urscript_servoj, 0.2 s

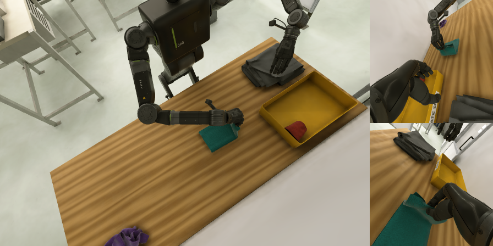R joints 57 25 -70 84 86 -56 -40, 457 9 899, 1 8 -100, 7 99 8, 3, tips 13 34 125, 17 52 126, 4 52 126, -13 47 122, -28 49 110. L joints 42 90 -55 112 125 -43 -57, 374 328 1012, 11 -18 -98, -52 83 -21, 60, tips 15 -9 124, 21 -84 125, 4 -84 125, -12 -85 122, -27 -87 110. Torso joints 372. Base. Camera 718 -326 1786, -41 11 -91, 53 84 -14
servoj([0.9939, 0.4449, -1.2281, 1.4732, 1.4925, -0.9804, -0.6976]) # right
rq_move(246) # right
set_thumb([0.013, 0.034, 0.125]) # right
set_index([0.017, 0.052, 0.126]) # right
set_middle([0.004, 0.052, 0.126]) # right
set_ring([-0.013, 0.047, 0.122]) # right
set_little([-0.028, 0.049, 0.110]) # right
servoj([0.7411, 1.5657, -0.9685, 1.9522, 2.1864, -0.7421, -0.9970]) # left
rq_move(95) # left
set_thumb([0.015, -0.009, 0.124]) # left
set_index([0.021, -0.084, 0.125]) # left
set_middle([0.004, -0.084, 0.125]) # left
set_ring([-0.012, -0.085, 0.122]) # left
set_little([-0.027, -0.087, 0.110]) # left
set_torso([0.372])
set_base([0.000, 0.000, 0.0000])

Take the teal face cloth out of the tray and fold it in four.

servoj([0.9753, 0.4965, -1.1928, 1.5097, 1.5368, -0.9742, -0.7401]) # right
rq_move(255) # right
set_thumb([0.018, 0.063, 0.113]) # right
set_index([0.020, 0.034, 0.119]) # right
set_middle([0.005, 0.043, 0.122]) # right
rq_move(96) # left
set_index([0.021, -0.085, 0.125]) # left
set_base([0.000, 0.000, -0.0001])
